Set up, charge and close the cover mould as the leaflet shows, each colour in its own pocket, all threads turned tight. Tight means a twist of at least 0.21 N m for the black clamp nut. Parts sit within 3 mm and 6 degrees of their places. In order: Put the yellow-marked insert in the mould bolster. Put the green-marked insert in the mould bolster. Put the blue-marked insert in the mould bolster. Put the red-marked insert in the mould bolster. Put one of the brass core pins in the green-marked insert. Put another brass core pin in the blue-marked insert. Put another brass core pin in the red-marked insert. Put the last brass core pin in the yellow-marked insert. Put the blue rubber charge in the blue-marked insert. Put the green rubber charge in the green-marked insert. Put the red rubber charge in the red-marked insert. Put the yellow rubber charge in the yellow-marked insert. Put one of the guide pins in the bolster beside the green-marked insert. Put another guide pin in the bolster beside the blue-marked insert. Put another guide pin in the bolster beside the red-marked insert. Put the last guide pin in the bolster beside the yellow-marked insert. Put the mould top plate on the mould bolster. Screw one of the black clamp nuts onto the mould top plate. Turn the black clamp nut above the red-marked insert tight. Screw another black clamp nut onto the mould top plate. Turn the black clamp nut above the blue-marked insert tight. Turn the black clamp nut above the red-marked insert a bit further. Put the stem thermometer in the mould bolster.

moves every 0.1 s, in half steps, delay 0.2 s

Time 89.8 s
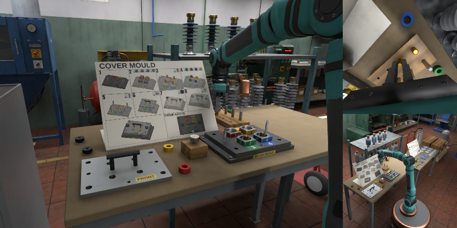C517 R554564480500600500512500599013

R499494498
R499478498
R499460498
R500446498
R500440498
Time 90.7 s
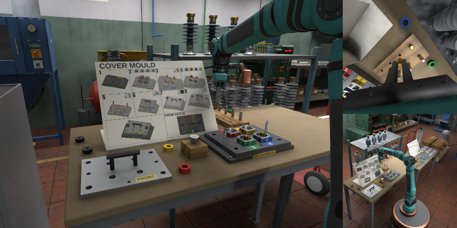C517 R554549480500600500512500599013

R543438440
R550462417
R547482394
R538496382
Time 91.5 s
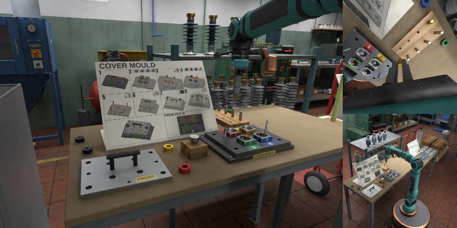C517 R566538450500600501512499599013

R473534379
R462542389
R452552407
R452556425
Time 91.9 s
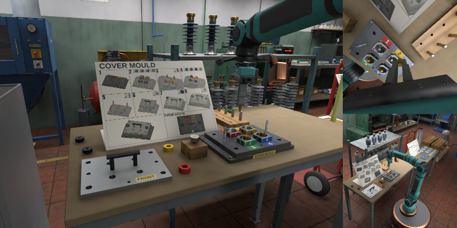C517 R562544429500600501512499599013

R458556449
R471548466
R483534484
R492520492
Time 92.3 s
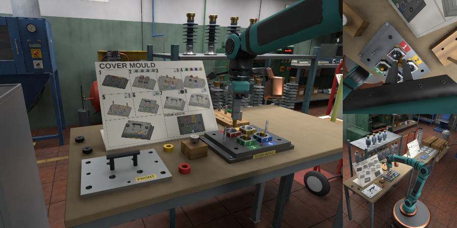C517 R554554419501600500512500599013

R497508497
hold
hold
hold
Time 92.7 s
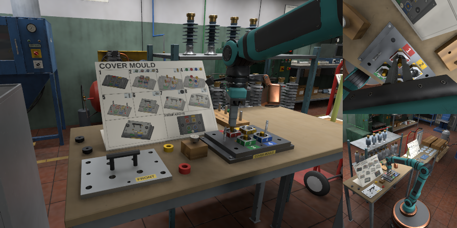C517 R553557418500600500512500599013

hold
R502500499
R500502498
R500504498
R500506498
R500508498
R500508498
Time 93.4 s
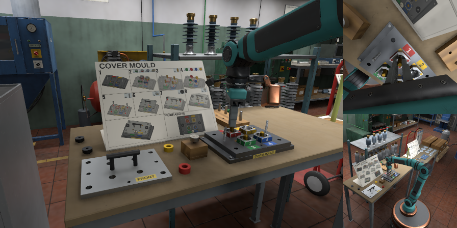C517 R553558418500600500512500599013

R500508498
R500508498
R500508498
R500508498
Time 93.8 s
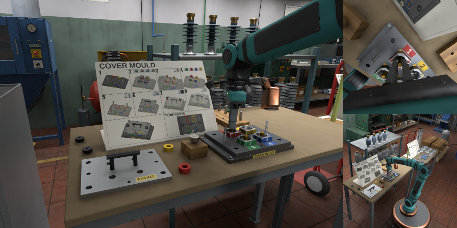C517 R553560418500600500512500599013

R500506500
hold
R500500498
hold
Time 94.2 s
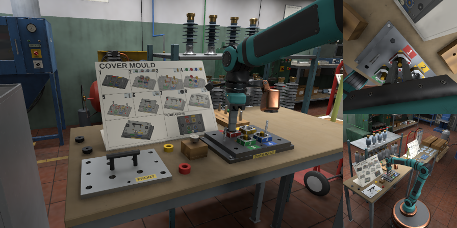C517 R553562418500600500512500599013

hold
R500500498500500500511
hold
hold
hold
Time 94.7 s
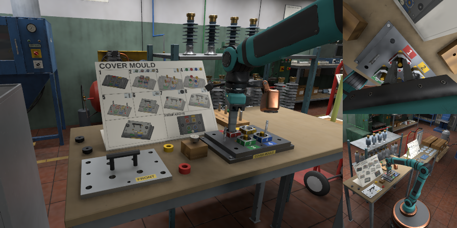C517 R553562418500600500512500599024

R502492499
R502480500500498500500
R500460508500496500500
R499438520500492500500
R497418538500486500500
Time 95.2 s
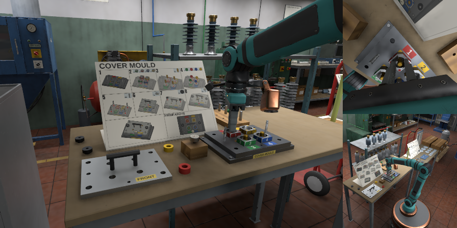C517 R553560418500600500511500599024

R497404557500482500500
R495404575500480500503
R495412593500478500500
R494424605500478500500
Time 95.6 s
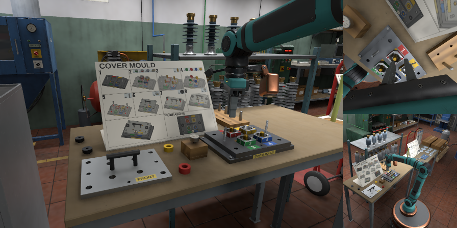C517 R553546425500600500503500600024

R493436616500478500500
R494450622502478500500
R493464628502478500500
R494476630502478500500
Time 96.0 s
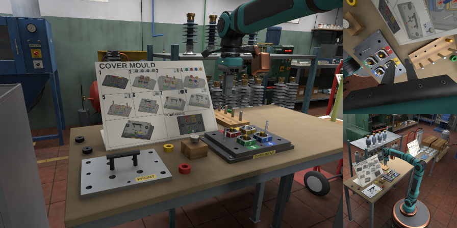C517 R551533444500600500489500599027

R492490632500478500500
R492504632500478500500
R493522628500478500500
R494542614502480500500
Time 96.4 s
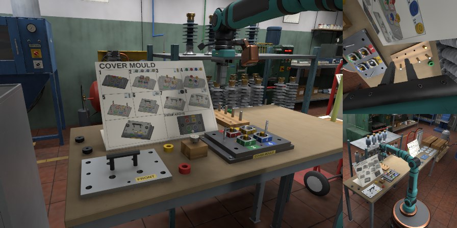C517 R550529467500600500476500597027

R494566595502482500500
R494586568502486500500
R496600544502490500500
R499600520502494500500
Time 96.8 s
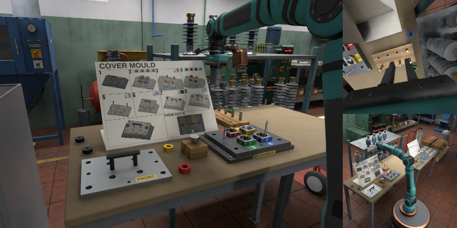C517 R549538487500600499464501593027

R501588506
R500568500
R499542498
R499520498
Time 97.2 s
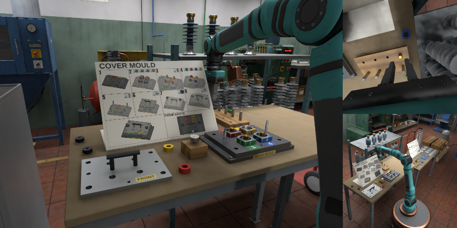C517 R549555492500600500461500592027

hold
R500500498
hold
hold
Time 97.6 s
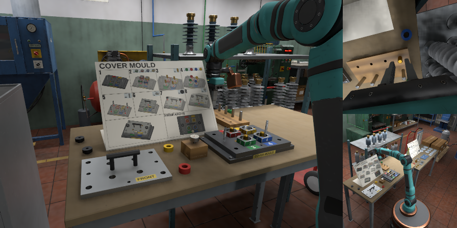C517 R549560492500600500461500592027

hold
hold
hold
R499496496
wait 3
R500504498
R500512498
R500518498
R499520498
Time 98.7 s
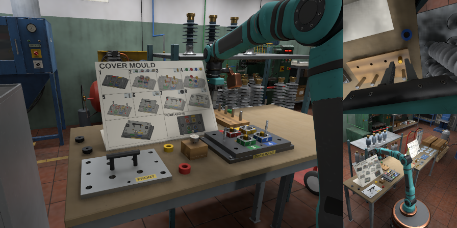C517 R549560491500600500461500592027

R499514498
hold
hold
hold
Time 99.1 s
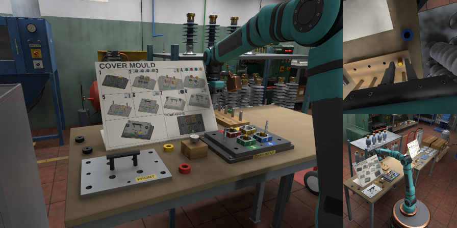C517 R549564492500600500461500592027

R500496498500500500473
hold
hold
hold
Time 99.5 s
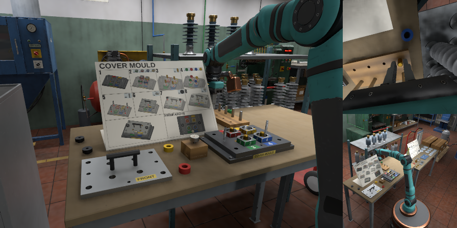C517 R549564492500600500461500592013

R499488498
R499470498
R500452498
R501444496
R501432496
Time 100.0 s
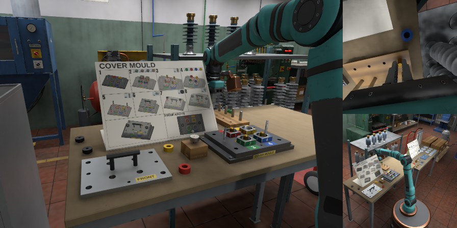C517 R548561492500600500461500592013

R499414496
R503398488
R506390475
R513396454
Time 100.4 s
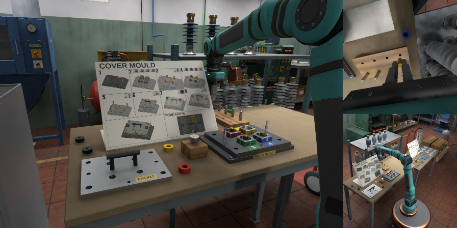C517 R549549491500600500461500592013

R520408431
R527430410
R531450392
R534472383
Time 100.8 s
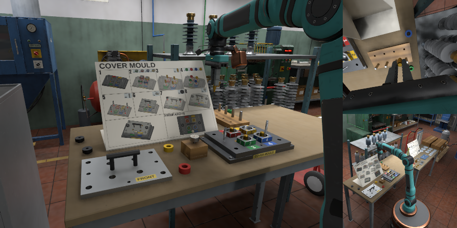C517 R551531483500600500461500592013

R535488377
R537502375
R537514375
R537528379
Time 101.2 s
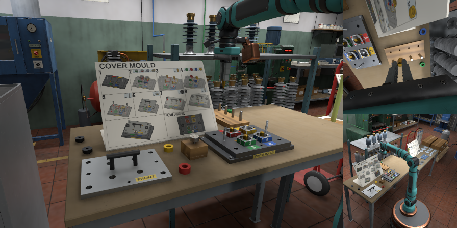C517 R557527463500600500461499592013

R534540383
R532554390
R530568398
R526580414
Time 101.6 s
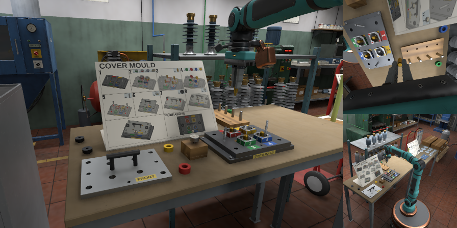C517 R564533442500600500461500592013

R520588431
R514584448
R510572465
R507552481
